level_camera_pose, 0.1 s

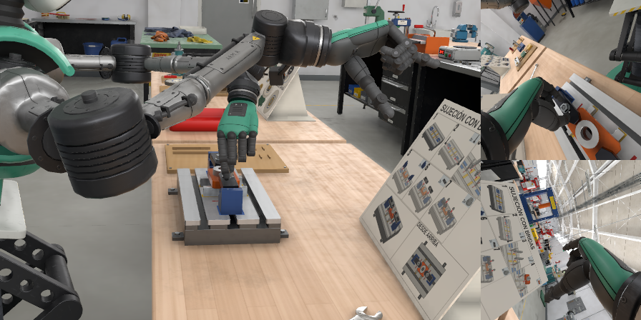R 254 119 851, 75 57 -33, 65 -57 51, 72, tips 15 -12 123, 15 105 124, 6 44 74, -10 40 66, -21 39 60. L -11 333 1100, 1 100 -1, 16 1 99, 17, tips 15 -25 124, 15 -69 125, 6 -43 74, -10 -40 66, -21 -39 60. Base. Camera 437, 1 27 96, 100 -4 0
R563530463575557467565443551072t500500500i500500500m500500500r500500500l500500500 L497583525501600499516501599017t500500500i500500500m500500500r500500500l500500500 B500500500

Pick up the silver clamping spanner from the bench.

R562538462560577481580443520072 Li499501500r500500499
